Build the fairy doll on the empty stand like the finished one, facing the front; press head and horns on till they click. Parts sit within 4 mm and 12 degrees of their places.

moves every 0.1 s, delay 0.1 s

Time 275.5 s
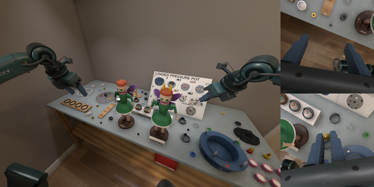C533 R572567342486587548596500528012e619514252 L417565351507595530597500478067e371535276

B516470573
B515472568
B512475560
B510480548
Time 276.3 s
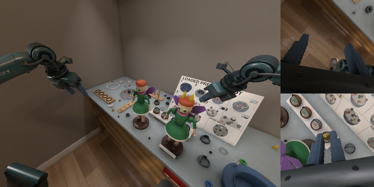C533 R572567342486587548596500528012e619514251 L417565351507595530597500478067e371535276

hold
R500500500
hold
hold
R496489500
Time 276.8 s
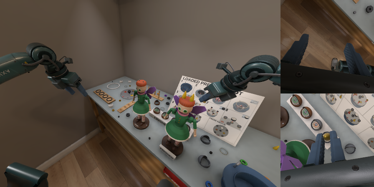C533 R572567342486587548596500528012e619514252 L417565351507595530597500478067e371535276

R492477501
R483463503
R475457504
R465459505
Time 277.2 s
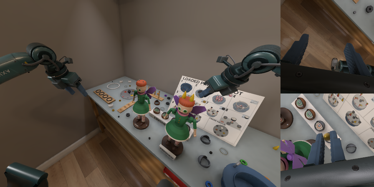C533 R568558342486587548596500528012e617510253 L417565351507595530597500478067e371535277

R457467506e473475519
R450477508500499500500e469477522
R447487509e467481524
R445495509
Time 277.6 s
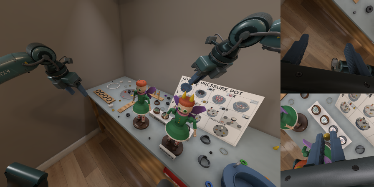C533 R551544345486587548596500528012e606500260 L417565351507595530597500478067e371535277

R444498509
R444500509
R444500510500499501500
R444500509
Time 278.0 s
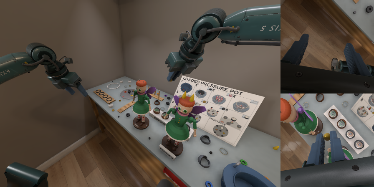C533 R528543349486587548596500528012e591496271 L417565351507595530597500478067e371535276

R447500509e456495518
R456500507
R468500505
R483500503
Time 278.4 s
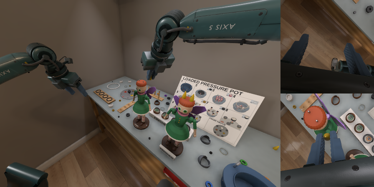C533 R506543352485587547596500529012e573494279 L417566351507595530597500478067e371535276

hold
hold
hold
R499503509
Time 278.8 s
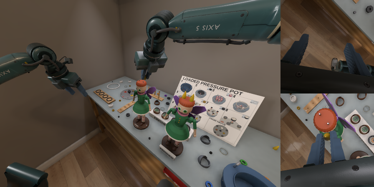C533 R501543353485587548596500529012e569494280 L417566351507595530597500478067e371535276

R497506517500499499500
R496510519
R497511514501500500500
R499507507
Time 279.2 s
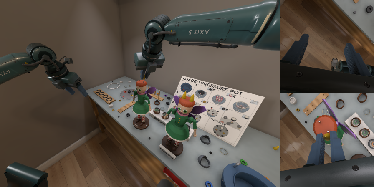C533 R500545358485587547595500530012e566497283 L417566351507595530597500478067e371535276

R500503502
hold
hold
hold
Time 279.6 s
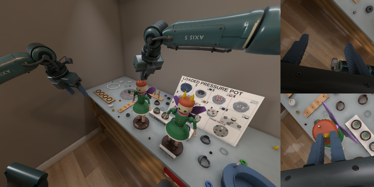C533 R500547360485586548595500530012e565498284 L417566351507595530597500478067e371535276

R500501500
R500502500
R500504500499500500500
R500505500
R500505500
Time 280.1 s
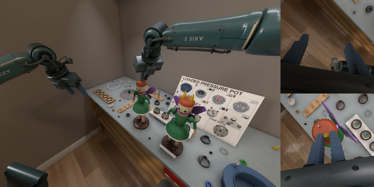C533 R500548360485587548595500530012e566499284 L417566351507595530597500478067e371535276

R500505499
R500504500
R500503500
hold
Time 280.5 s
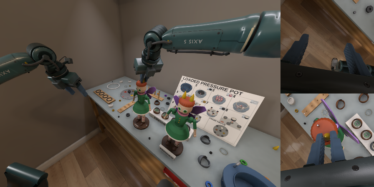C533 R500550360485587548595500530012e566499285 L417566351507595530597500478067e371535276

hold
hold
R500502500
R500503500
R500504500
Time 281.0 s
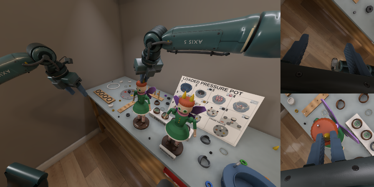C533 R500550360485587548595500530012e566499285 L417566351507595530597500478067e371535277

R500505501
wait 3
R500501500
R499502500
hold
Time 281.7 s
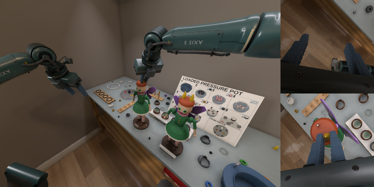C533 R500550360485587548595500530012e566500285 L417566351507595530597500478067e371535276

hold
hold
hold
R500500500500500500500
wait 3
R500500500500500500514
hold
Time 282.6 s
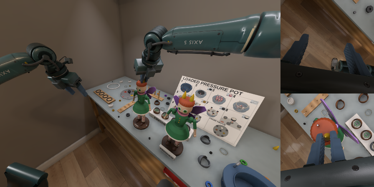C533 R500550360485587548595500530012e566499285 L417566351507595530597500478067e371535276

hold
hold
hold
R501497497
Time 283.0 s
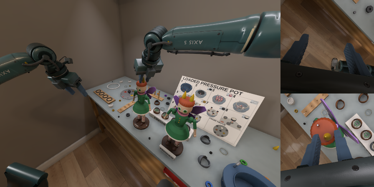C533 R500550360485587548595500530026e566499285 L417566351507595530597500478067e371535276

R502492493
R503483488
R506475485499501500500
R515475484499504500500
